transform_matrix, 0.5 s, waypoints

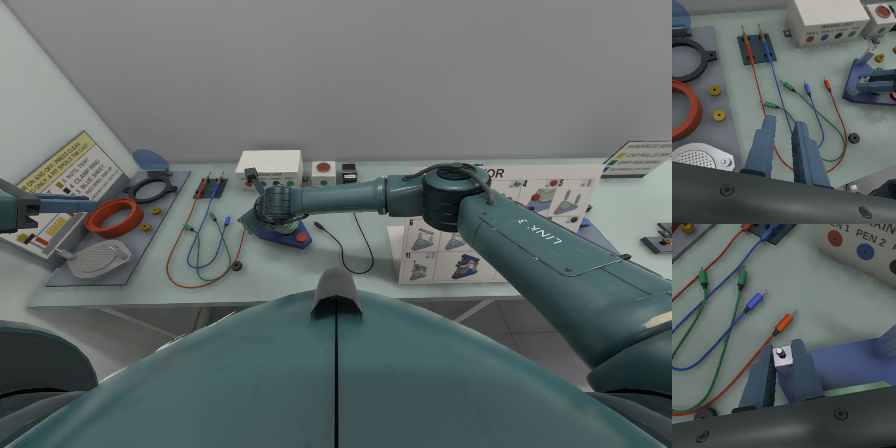R 493 222 72, 43 55 -72, 79 -62 0, 17. L 391 474 233, 64 -29 -71, -42 -91 0, 17. Base. Head 0 52. Camera 103 -1 540, 62 0 -79, 0 -100 0
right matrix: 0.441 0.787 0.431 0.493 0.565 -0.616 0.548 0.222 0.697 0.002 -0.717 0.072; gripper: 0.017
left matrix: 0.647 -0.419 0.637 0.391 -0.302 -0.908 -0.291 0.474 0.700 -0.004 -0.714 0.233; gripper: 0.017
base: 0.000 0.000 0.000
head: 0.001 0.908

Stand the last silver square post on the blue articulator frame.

right matrix: 0.447 0.786 0.426 0.494 0.570 -0.618 0.542 0.222 0.690 0.000 -0.724 0.054; gripper: 0.008
left matrix: 0.648 -0.419 0.636 0.392 -0.301 -0.908 -0.292 0.474 0.699 -0.002 -0.715 0.232
